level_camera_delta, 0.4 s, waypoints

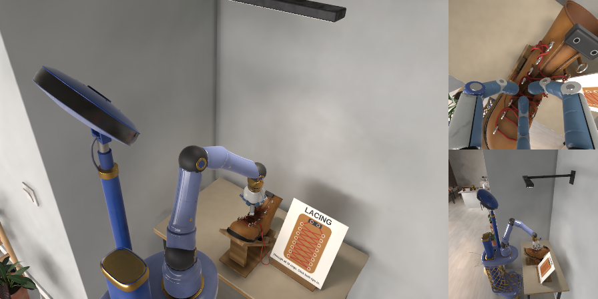R 148 1131 1174, 1 97 23, 79 14 -60, 19, tips 0 -17 132, 15 9 133, -15 9 133. Base. Camera 2174, 1 57 82, 100 -2 0

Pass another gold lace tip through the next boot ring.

R498501500497500497499t500500500i501501500m499500500
